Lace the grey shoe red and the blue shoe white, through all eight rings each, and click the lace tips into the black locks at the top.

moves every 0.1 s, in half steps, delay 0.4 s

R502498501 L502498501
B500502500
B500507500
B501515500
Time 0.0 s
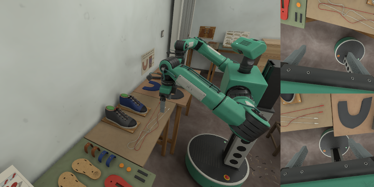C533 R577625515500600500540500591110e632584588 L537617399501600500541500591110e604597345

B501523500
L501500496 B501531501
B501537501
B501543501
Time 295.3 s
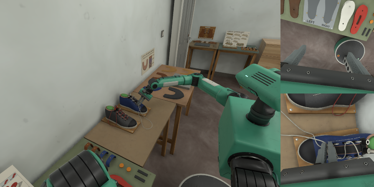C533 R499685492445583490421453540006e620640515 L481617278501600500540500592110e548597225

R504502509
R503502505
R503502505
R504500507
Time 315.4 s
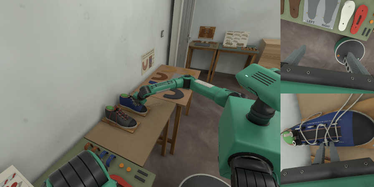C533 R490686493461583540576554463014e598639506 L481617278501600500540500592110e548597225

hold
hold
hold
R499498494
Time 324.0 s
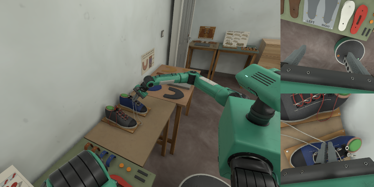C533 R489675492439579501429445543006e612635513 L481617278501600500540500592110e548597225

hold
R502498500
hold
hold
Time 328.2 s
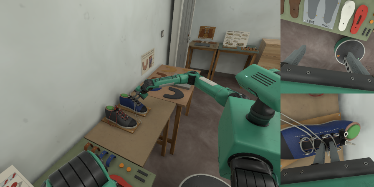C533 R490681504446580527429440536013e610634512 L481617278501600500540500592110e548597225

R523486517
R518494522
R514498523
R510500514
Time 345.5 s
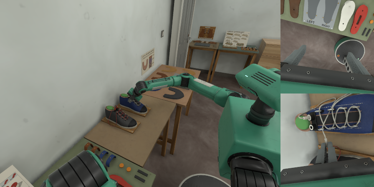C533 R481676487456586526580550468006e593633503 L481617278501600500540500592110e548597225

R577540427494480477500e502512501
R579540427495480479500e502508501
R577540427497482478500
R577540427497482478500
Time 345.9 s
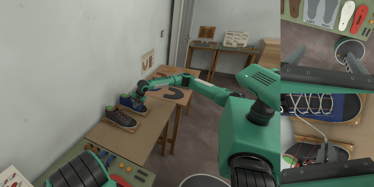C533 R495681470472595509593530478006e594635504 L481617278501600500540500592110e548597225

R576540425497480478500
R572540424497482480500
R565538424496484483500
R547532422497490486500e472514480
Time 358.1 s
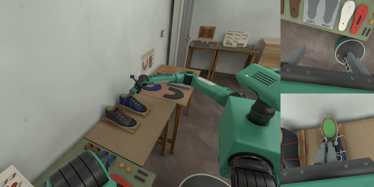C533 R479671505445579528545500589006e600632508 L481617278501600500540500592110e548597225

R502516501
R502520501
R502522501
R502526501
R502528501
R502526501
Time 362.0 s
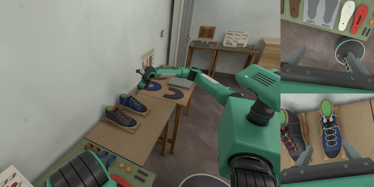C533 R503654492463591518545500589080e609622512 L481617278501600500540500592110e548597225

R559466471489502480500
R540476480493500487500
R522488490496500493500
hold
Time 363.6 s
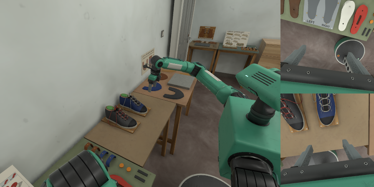C533 R525641481488599506546500589080e613616512 L481617278501600500540500592110e548597225

done
